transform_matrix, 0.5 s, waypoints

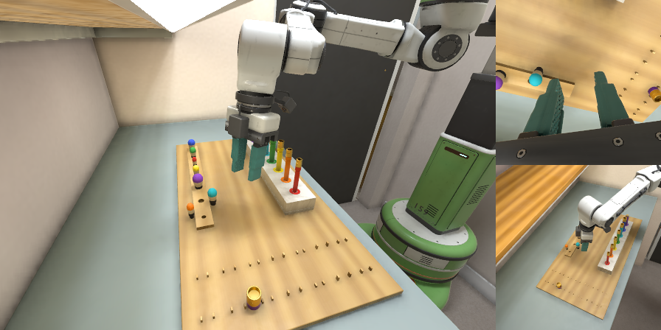R 923 157 1052, 13 7 -99, -50 87 0, 38. Camera 1030 531 1293, -24 -83 -51, -96 28 1
matrix: -0.858 -0.498 0.126 0.923 -0.493 0.867 0.070 0.157 -0.144 -0.002 -0.990 1.052; gripper: 0.038

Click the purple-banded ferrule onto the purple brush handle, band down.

matrix: -0.840 -0.497 0.219 0.963 -0.482 0.868 0.124 0.348 -0.251 -0.001 -0.968 0.985
